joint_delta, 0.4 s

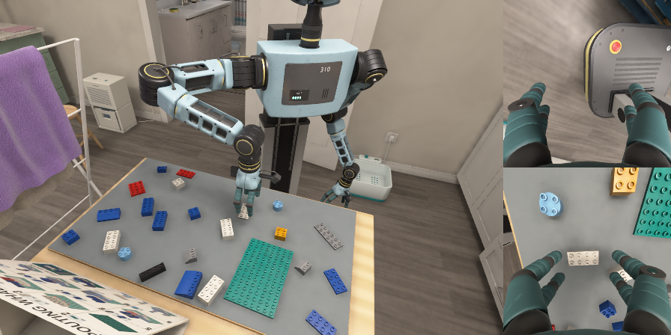R joints 107 71 -123 128 -96 73 -96, 368 -261 894, 1 0 -100, 89 -46 0, 69, tips 19 -43 131, 19 43 132, -19 43 132, -19 -43 132. L joints -35 -7 24 70 -154 43 -134, 59 268 469, 0 -18 -98, 0 -98 18, 112, tips 19 66 131, 19 -66 131, -19 -66 131, -19 66 131. Torso joints 697. Base. Camera 947 -386 1499, -76 17 -62, 20 98 3

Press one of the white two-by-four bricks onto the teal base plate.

R491564486526469506454501t500500500i500500500m500500500r500500500 Li500500500m500500500r500500500 B500500500
